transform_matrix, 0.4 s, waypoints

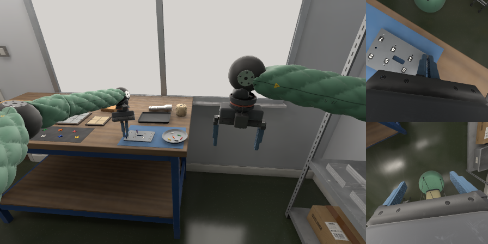R 640 -51 230, 0 0 -100, 0 -100 0, 110. L 912 472 31, -46 -21 -86, -40 92 -1, 5. Camera 156 18 552, 86 17 -47, 19 -98 0
right matrix: 1.000 0.000 -0.002 0.640 0.000 -1.000 -0.002 -0.051 -0.002 0.002 -1.000 0.230; gripper: 0.110
left matrix: -0.794 -0.397 -0.461 0.912 -0.338 0.918 -0.208 0.472 0.506 -0.009 -0.863 0.031; gripper: 0.005

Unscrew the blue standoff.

right matrix: 1.000 -0.001 -0.003 0.639 -0.001 -1.000 -0.003 -0.049 -0.003 0.003 -1.000 0.230
left matrix: -0.712 -0.565 -0.417 0.911 -0.489 0.825 -0.283 0.474 0.504 0.002 -0.864 0.031; gripper: 0.000
